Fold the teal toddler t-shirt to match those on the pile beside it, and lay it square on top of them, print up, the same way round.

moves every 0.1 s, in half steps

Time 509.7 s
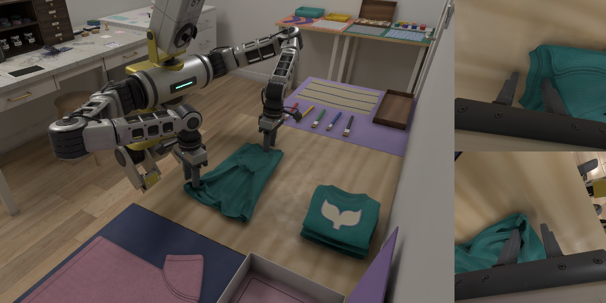C534 R477664444499600499438500579035e413606411 L541668499498600496451495413040e560590567

hold
R500502500
hold
R500500500
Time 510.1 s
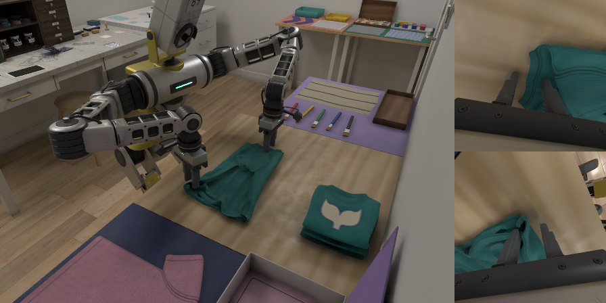C534 R477664444499600499438500579035e413606411 L541668499498600496451495413040e560590567

hold
hold
R500500500500502500497
hold
R500500500500500500497
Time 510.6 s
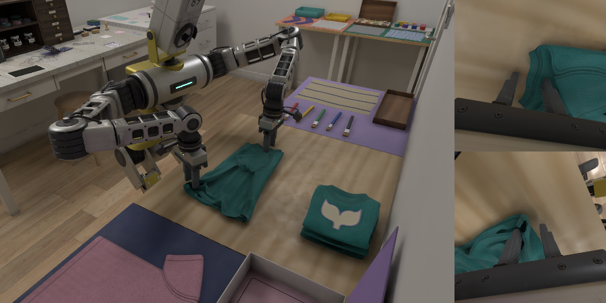C534 R477664444500600499439500579029e413606411 L541668499498600496451495413040e560590567

hold
R500500500500500500497
hold
R500500500500500500497
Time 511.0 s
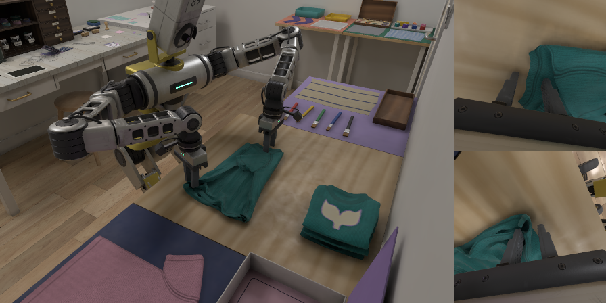C534 R477664444500600499439500579026e413606411 L541668499498600496451495413040e560590567

hold
R500500500500500500497
hold
R500500500500500500497
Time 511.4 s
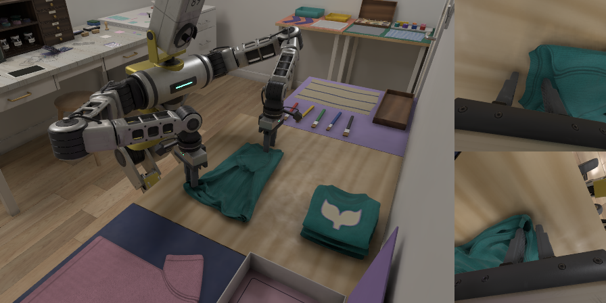C534 R477664444499600499439500579017e413606411 L541668499498600496451495413040e560590567

hold
R500500500500500500497
hold
R500500500500500500497
